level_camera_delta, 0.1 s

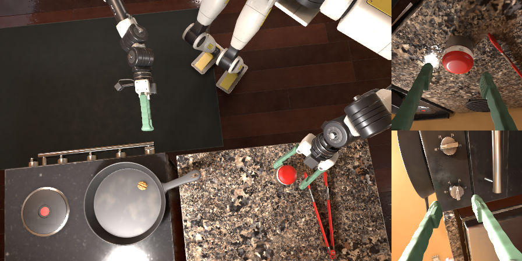R -180 1170 241, 10 18 -98, -2 98 17, 54. L 291 1043 65, -30 88 -37, 78 0 -63, 85. Camera 2043, -1 98 19, 100 1 0

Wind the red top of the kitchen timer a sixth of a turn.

R500500500500500500500 L501525500500500500500
